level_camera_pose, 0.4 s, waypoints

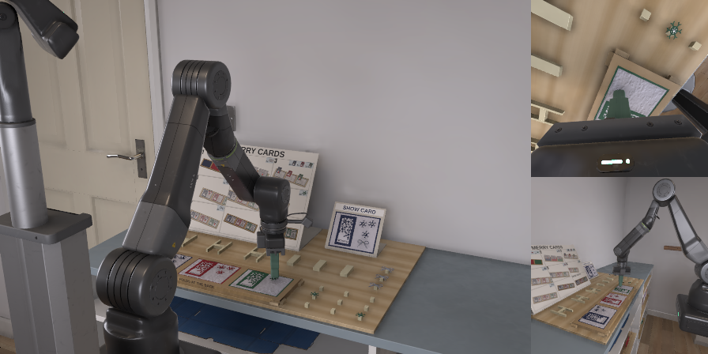R 14 715 1438, 0 100 0, 5 0 -100, 0. Base. Camera 756, 0 30 95, 100 2 0
R503679609500600500505500400000 B500500500

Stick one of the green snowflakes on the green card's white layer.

R503680610
